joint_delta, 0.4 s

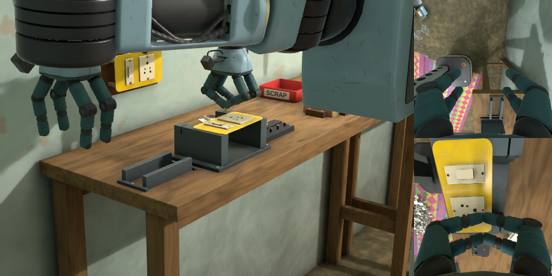R joints 97 45 -109 110 -89 75 -117, 438 -141 85, -1 0 -100, 100 0 -1, 0, tips 19 -6 109, 19 7 109, -19 5 108, -19 -5 108. L joints 104 80 -99 125 -86 93 45, 380 329 164, 0 0 -100, 100 0 0, 75, tips 19 46 131, 19 -45 131, -19 -45 131, -19 45 131. Torso joints 674. Base. Camera -311 898 434, 59 -75 -31, -79 -62 0

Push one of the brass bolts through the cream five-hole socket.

R491497494498486487504500t500506496i500490492m500493494r500507494 L500500500500500500500501t500500500i500500500m500500500r500500500 B500500500
